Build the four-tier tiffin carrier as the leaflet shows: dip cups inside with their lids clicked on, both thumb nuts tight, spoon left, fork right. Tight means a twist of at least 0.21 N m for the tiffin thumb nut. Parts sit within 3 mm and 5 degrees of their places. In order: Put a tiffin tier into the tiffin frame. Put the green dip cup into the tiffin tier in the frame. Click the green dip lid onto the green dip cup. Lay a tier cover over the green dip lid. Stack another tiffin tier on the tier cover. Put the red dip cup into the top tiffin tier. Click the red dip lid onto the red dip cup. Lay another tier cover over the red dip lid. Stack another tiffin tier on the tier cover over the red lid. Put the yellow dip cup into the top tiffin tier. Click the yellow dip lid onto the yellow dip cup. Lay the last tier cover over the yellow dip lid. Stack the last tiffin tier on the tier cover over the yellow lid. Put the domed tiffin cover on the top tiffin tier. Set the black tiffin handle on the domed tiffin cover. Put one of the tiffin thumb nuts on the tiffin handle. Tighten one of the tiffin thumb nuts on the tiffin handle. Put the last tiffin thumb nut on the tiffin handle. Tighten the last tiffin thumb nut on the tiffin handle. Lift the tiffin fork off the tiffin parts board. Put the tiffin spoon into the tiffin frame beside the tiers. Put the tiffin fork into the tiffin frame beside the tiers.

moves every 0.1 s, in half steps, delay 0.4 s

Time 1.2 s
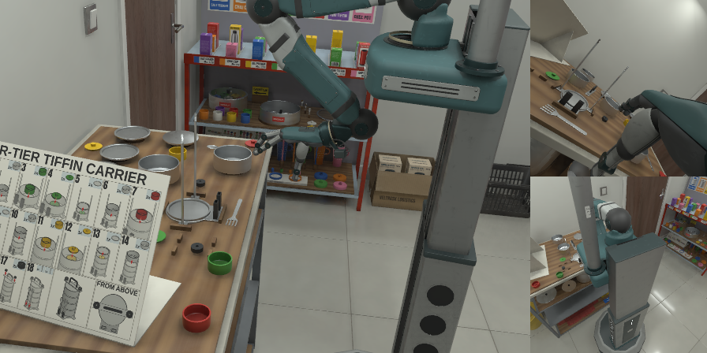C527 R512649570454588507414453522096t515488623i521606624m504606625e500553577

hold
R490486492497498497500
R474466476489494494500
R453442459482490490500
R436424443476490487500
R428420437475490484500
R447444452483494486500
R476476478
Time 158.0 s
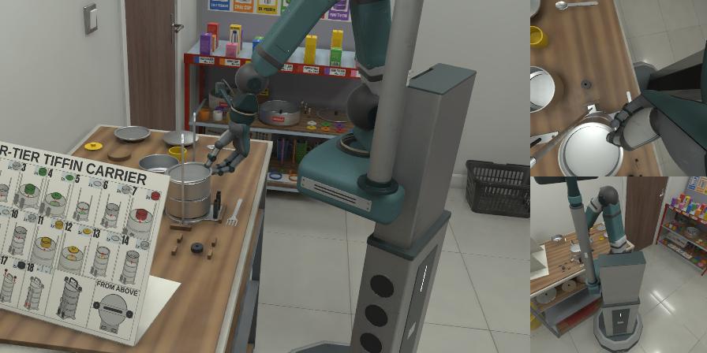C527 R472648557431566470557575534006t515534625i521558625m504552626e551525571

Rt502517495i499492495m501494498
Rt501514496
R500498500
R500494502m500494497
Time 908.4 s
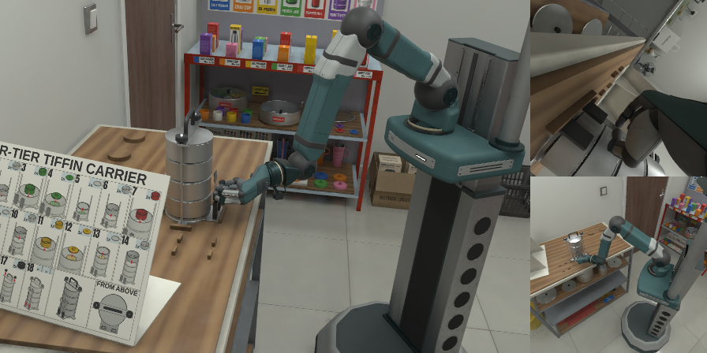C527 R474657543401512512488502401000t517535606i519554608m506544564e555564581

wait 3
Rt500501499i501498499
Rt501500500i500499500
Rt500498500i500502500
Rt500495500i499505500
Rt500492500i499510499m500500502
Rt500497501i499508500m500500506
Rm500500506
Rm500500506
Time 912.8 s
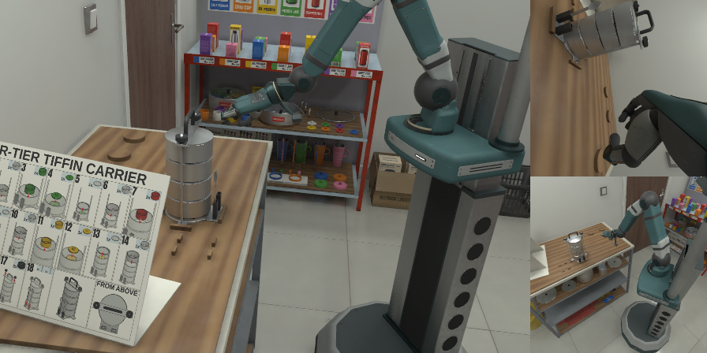C527 R481643621456582537415476453015t517526606i517568608m506543574e579533618

R529524643464560488500
R531522640465560490500
R531518615471550494500
R526514587480538496500
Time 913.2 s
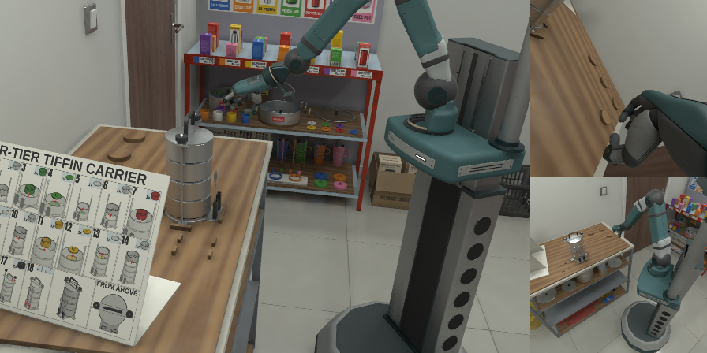C527 R484644647479594526402479494015t517526606i517568608m506543574e580533626

R516506550490520498500
R508502522
hold
hold
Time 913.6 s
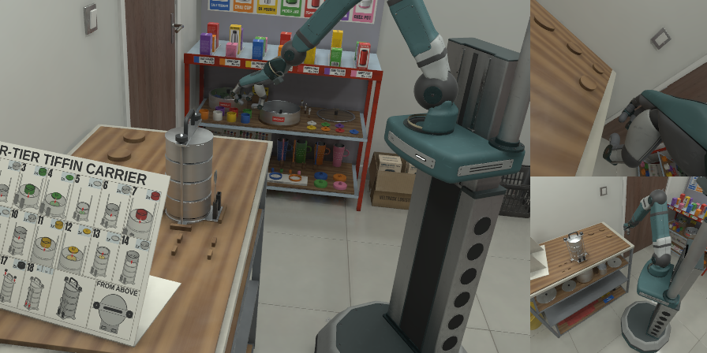C527 R490649672492599507408490537015t517526606i517568608m506543574e578536636

hold
hold
hold
B499500500
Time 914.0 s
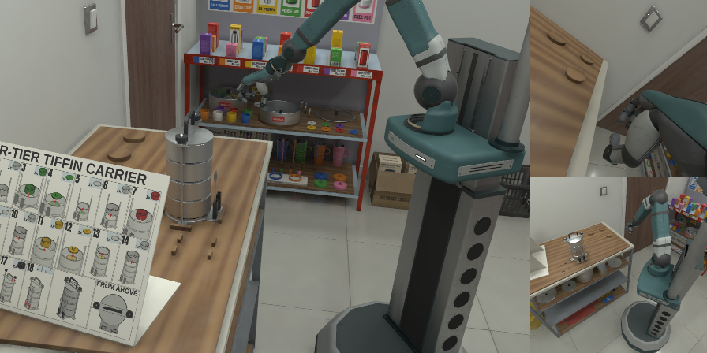C527 R492650678494600503411493545015t517526606i517568608m506543574e578537638

B490500500
B476500500
B465500500
B463500500
B473500500
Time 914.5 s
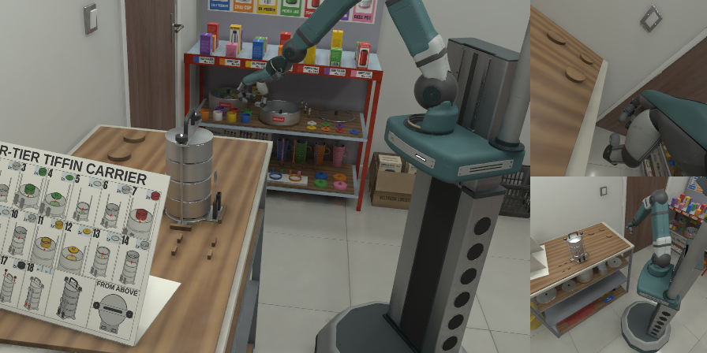C527 R492650678494600503411493545015t517526606i517568608m506543574e578537638

B488500501
B495500505
R496502499 B493500513
B486500522
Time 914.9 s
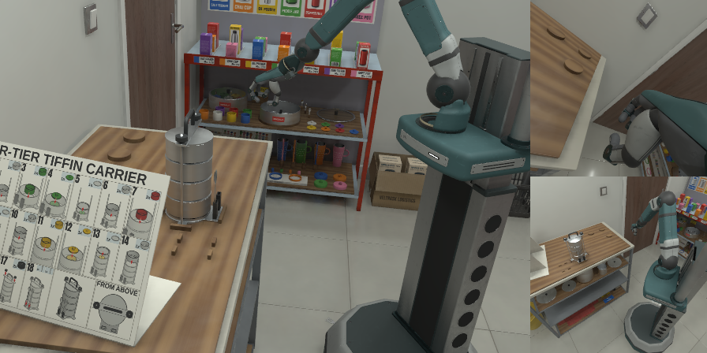C527 R504650683493600503411493545015t517526606i517568608m506543574e589537643

B481499530
R500500498 B475499537
R498500498 B471499543
B466499550
